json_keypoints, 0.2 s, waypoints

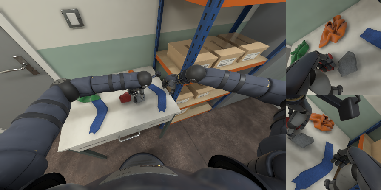R 504 -195 959, -1 0 -100, 93 38 -1, 46, tips 15 16 124, 21 77 125, 4 77 125, -13 78 122, -27 79 109. L 510 -14 913, -12 -7 -99, -85 -50 14, 52, tips 15 -14 124, 21 -80 125, 4 -80 125, -13 -81 121, -28 -82 109. Base. Head -5 52. Camera 125 -7 1408, 61 -5 -79, -9 -100 0
{"right": {"points": [504.4, -194.6, 1079.0, 473.2, -207.4, 959.2, 534.3, -182.6, 958.8], "thumb": [15.3, 16.3, 124.5], "index": [20.9, 77.2, 125.2], "middle": [4.1, 77.1, 125.4], "ring": [-12.6, 77.6, 121.7], "little": [-27.3, 79.3, 109.3]}, "left": {"points": [524.7, -5.1, 1031.6, 479.9, -31.8, 917.7, 541.0, 4.1, 907.7], "thumb": [15.2, -13.7, 124.2], "index": [21.0, -80.5, 125.1], "middle": [3.6, -80.0, 125.1], "ring": [-12.6, -80.6, 121.3], "little": [-27.8, -82.5, 108.8]}, "base": [0.0, 0.0, 0.000], "head": [-0.088, 0.907]}

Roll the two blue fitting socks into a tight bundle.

{"right": {"points": [527.2, -175.4, 1074.7, 496.3, -187.7, 954.8, 557.8, -164.2, 954.7], "thumb": [15.3, 16.0, 124.0], "index": [20.9, 76.9, 125.9], "middle": [4.3, 76.7, 124.6], "ring": [-12.6, 77.3, 121.7], "little": [-27.2, 79.5, 109.3]}, "left": {"points": [503.5, -11.0, 1031.6, 458.6, -31.1, 916.4, 524.0, -2.1, 908.4], "thumb": [15.4, -13.8, 124.2], "index": [20.9, -80.2, 125.1], "middle": [3.7, -79.8, 125.0], "ring": [-12.6, -80.3, 121.3], "little": [-27.7, -82.7, 108.8]}, "head": [-0.086, 0.907]}
